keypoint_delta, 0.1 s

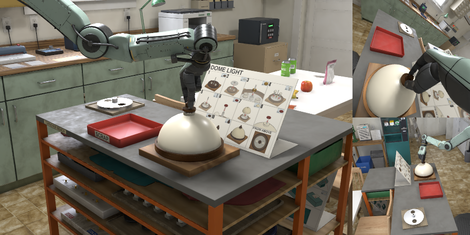R 41 404 1394, 1 100 0, -23 0 97, 9, tips 20 37 148, 21 76 149, 8 54 76, -13 51 67. Base. Camera 606, 0 31 95, 100 1 0

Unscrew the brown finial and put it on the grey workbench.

R501499502500500511496500490t500505499i501497499m500500500r500501500 B500500500
